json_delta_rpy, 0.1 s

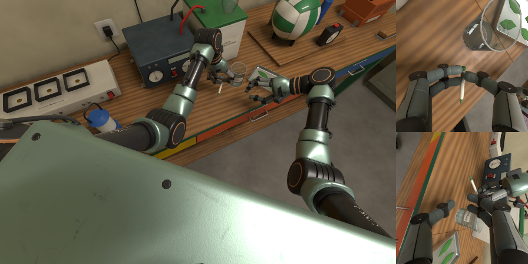R 589 -43 100, 1 82 -58, 20 56 80, 22, tips 0 -21 145, 12 17 146, -12 17 146. L 637 85 66, 20 -27 -94, -5 -96 27, 2, tips 0 12 129, 12 -8 130, -12 -8 130. Camera 112 19 660, 39 14 -91, 32 -95 0

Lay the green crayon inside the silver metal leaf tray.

{"right": {"position": {"x": 2.0, "y": 13.2, "z": -1.9}, "rotation": {"roll": -0.6, "pitch": -3.7, "yaw": 2.9}, "grip": 0.10, "thumb": {"thumb_x": 0.0, "thumb_y": -13.3, "thumb_z": 5.1}, "index": {"index_x": 0.0, "index_y": 10.3, "index_z": 3.2}, "middle": {"middle_x": 0.0, "middle_y": 10.3, "middle_z": 3.2}}, "left": {"position": {"x": 2.1, "y": -2.4, "z": -0.3}, "rotation": {"roll": -0.8, "pitch": 0.3, "yaw": 1.7}, "grip": 0.00}}
